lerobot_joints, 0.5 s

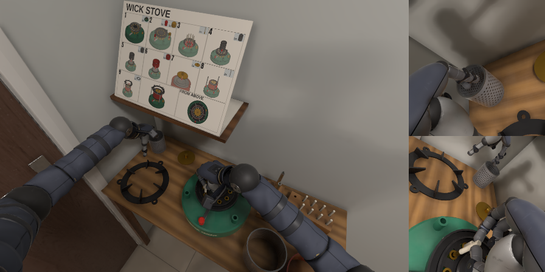R joints 28 13 -53 103 26 -65 7, 465 69 171, 6 8 -99, 62 77 10, 0, tips 17 36 106, 19 55 108, 7 43 69, -9 41 61, -21 40 55. L joints 37 40 -39 72 42 -50 16, 644 347 132, 0 0 -100, -100 4 0, 94, tips 15 8 124, 24 -102 126, 6 -102 126, -10 -40 66, -22 -39 60. Torso joints 828. Base. Camera 129 14 770, 68 12 -72, 18 -98 0
{"right_j1.pos": 27.5, "right_j2.pos": 13.3, "right_j3.pos": -52.8, "right_j4.pos": 103.0, "right_j5.pos": 25.8, "right_j6.pos": -65.5, "right_j7.pos": 7.2, "right_grip.pos": 0, "right_thumb_x.pos": 17.4, "right_thumb_y.pos": 35.6, "right_thumb_z.pos": 106.4, "right_index_x.pos": 18.7, "right_index_y.pos": 54.6, "right_index_z.pos": 108.0, "right_middle_x.pos": 6.5, "right_middle_y.pos": 43.3, "right_middle_z.pos": 68.8, "right_ring_x.pos": -9.5, "right_ring_y.pos": 40.9, "right_ring_z.pos": 61.1, "right_little_x.pos": -21.2, "right_little_y.pos": 40.2, "right_little_z.pos": 54.9, "left_j1.pos": 36.5, "left_j2.pos": 40.4, "left_j3.pos": -38.9, "left_j4.pos": 71.7, "left_j5.pos": 41.8, "left_j6.pos": -50.4, "left_j7.pos": 16.0, "left_grip.pos": 98, "left_thumb_x.pos": 15.2, "left_thumb_y.pos": 7.8, "left_thumb_z.pos": 124.3, "left_index_x.pos": 24.1, "left_index_y.pos": -101.5, "left_index_z.pos": 125.7, "left_middle_x.pos": 5.9, "left_middle_y.pos": -101.5, "left_middle_z.pos": 125.5, "left_ring_x.pos": -9.9, "left_ring_y.pos": -40.0, "left_ring_z.pos": 66.1, "left_little_x.pos": -21.5, "left_little_y.pos": -39.0, "left_little_z.pos": 59.7, "t1.pos": 827.8, "forward.pos": 0.0, "left.pos": 0.0, "turn_left.pos": 0.0}

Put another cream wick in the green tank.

{"right_j1.pos": 27.2, "right_j2.pos": 13.2, "right_j3.pos": -53.0, "right_j4.pos": 102.3, "right_j5.pos": 25.5, "right_j6.pos": -64.7, "right_j7.pos": 7.1, "right_grip.pos": 0, "right_thumb_x.pos": 18.4, "right_thumb_y.pos": 38.6, "right_thumb_z.pos": 105.4, "right_index_x.pos": 18.7, "right_index_y.pos": 52.3, "right_index_z.pos": 106.9, "right_middle_x.pos": 6.4, "right_middle_y.pos": 43.3, "right_middle_z.pos": 68.7, "right_ring_x.pos": -9.6, "right_ring_y.pos": 41.0, "right_ring_z.pos": 61.0, "right_little_x.pos": -20.9, "right_little_y.pos": 40.2, "right_little_z.pos": 54.8, "left_j1.pos": 36.5, "left_j2.pos": 40.4, "left_j3.pos": -38.9, "left_j4.pos": 71.7, "left_j5.pos": 41.8, "left_j6.pos": -50.3, "left_j7.pos": 16.0, "left_grip.pos": 98, "left_thumb_x.pos": 15.3, "left_thumb_y.pos": 7.9, "left_thumb_z.pos": 124.8, "left_index_x.pos": 23.7, "left_index_y.pos": -101.0, "left_index_z.pos": 125.5, "left_middle_x.pos": 5.9, "left_middle_y.pos": -102.2, "left_middle_z.pos": 125.4, "left_ring_x.pos": -10.7, "left_ring_y.pos": -40.1, "left_ring_z.pos": 66.2, "left_little_x.pos": -21.3, "left_little_y.pos": -39.1, "left_little_z.pos": 59.7, "t1.pos": 827.8, "forward.pos": -0.1, "left.pos": 0.0, "turn_left.pos": 0.0}
